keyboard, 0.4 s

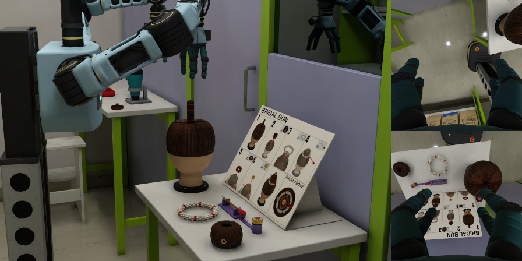R -7 252 1700, -1 100 0, -29 0 96, 76, tips 19 -48 133, 19 44 134, -19 44 134, -19 -44 134. L -138 256 2090, 0 100 0, 14 0 -99, 112, tips 19 66 131, 19 -66 131, -19 -66 131, -19 66 131. Base. Camera 665, 0 25 97, 100 0 0

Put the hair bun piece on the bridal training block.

R> d18 f53 s59 q13 z14 thumb 0 -10 -1 index 0 15 -2 middle 0 15 -2 ring 0 -15 -2
